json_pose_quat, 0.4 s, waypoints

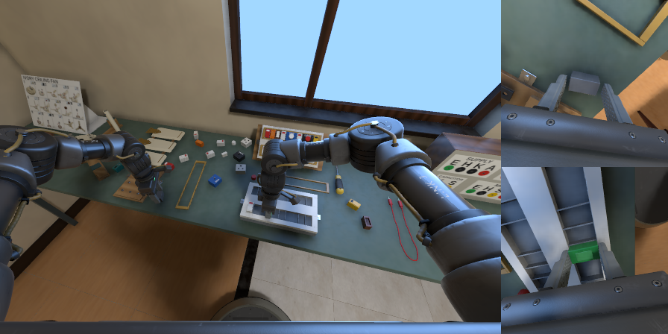R 486 -73 55, 0 -2 -100, -97 23 0, 43. L 574 405 30, 0 0 -100, -98 -18 0, 56. Base. Head 0 48. Camera 127 0 706, 67 0 -74, 0 -100 0
{"right": {"position": [0.486, -0.073, 0.055], "rotation": [0.006, 0.620, -0.785, 0.007], "gripper": 0.043}, "left": {"position": [0.574, 0.405, 0.030], "rotation": [0.001, 0.767, -0.641, 0.001], "gripper": 0.056}, "base": [0.000, 0.000, 0.000], "head": [0.001, 0.837]}

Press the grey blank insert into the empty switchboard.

{"right": {"position": [0.486, -0.073, 0.039], "rotation": [0.008, 0.620, -0.785, 0.005], "gripper": 0.033}, "left": {"position": [0.576, 0.405, 0.029], "rotation": [0.001, 0.764, -0.645, 0.002], "gripper": 0.039}, "head": [0.000, 0.837]}
